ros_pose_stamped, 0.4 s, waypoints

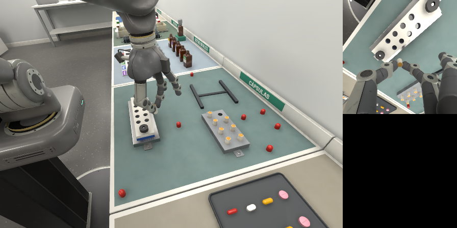R 409 -60 101, 1 -1 -100, 73 68 0, 6, tips 0 -16 175, 30 100 174, 0 14 178, -30 96 176. Base. Camera 361 -472 407, 18 74 -65, 96 -28 -6
pose: {position: {x: 0.4086, y: -0.0598, z: 0.1005}, orientation: {x: 0.401, y: 0.916, z: -0.001, w: 0.007}}
gripper: {position: 0.0060}
thumb: {thumb_x: 0.0000, thumb_y: -0.0158, thumb_z: 0.1751}
index: {index_x: 0.0303, index_y: 0.0998, index_z: 0.1741}
middle: {middle_x: 0.0000, middle_y: 0.0135, middle_z: 0.1778}
ring: {ring_x: -0.0303, ring_y: 0.0963, ring_z: 0.1756}
base: {forward: 0.0000, left: 0.0000, turn_left: 0.000}

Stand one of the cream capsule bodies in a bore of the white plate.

pose: {position: {x: 0.3494, y: -0.0506, z: 0.0847}, orientation: {x: 0.402, y: 0.916, z: -0.001, w: 0.001}}
gripper: {position: 0.0000}
thumb: {thumb_x: 0.0000, thumb_y: -0.0086, thumb_z: 0.1722}
index: {index_x: 0.0303, index_y: 0.0948, index_z: 0.1761}
middle: {middle_x: 0.0000, middle_y: 0.0012, middle_z: 0.1730}
ring: {ring_x: -0.0303, ring_y: 0.0944, ring_z: 0.1766}
